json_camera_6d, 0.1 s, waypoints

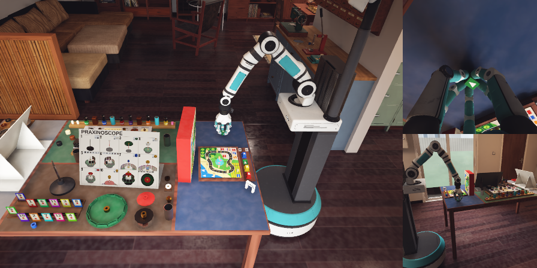R 142 -17 1812, -2 80 61, -3 60 -80, 22, tips 0 -18 145, 17 -5 147, 12 19 146, -11 12 144, -15 -3 145. Base. Camera 1880, 2 -80 -60
{"arm": {"position": [0.142, -0.017, 1.812], "rotation": [0.999, 0.031, -0.014, -0.030, 0.605, -0.796], "gripper": 0.022, "thumb": [0.000, -0.018, 0.145], "index": [0.017, -0.005, 0.147], "middle": [0.012, 0.019, 0.146], "ring": [-0.011, 0.012, 0.144], "little": [-0.015, -0.003, 0.145]}, "base": [0.000, 0.000, 0.000]}

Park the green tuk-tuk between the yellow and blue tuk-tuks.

{"arm": {"position": [0.142, -0.017, 1.812], "rotation": [0.999, 0.043, -0.019, -0.041, 0.602, -0.797], "gripper": 0.007, "thumb": [0.000, -0.012, 0.142], "index": [0.002, 0.000, 0.138], "middle": [0.007, 0.008, 0.140], "ring": [-0.004, 0.010, 0.141], "little": [-0.004, -0.005, 0.139]}, "base": [0.001, 0.000, 0.000]}
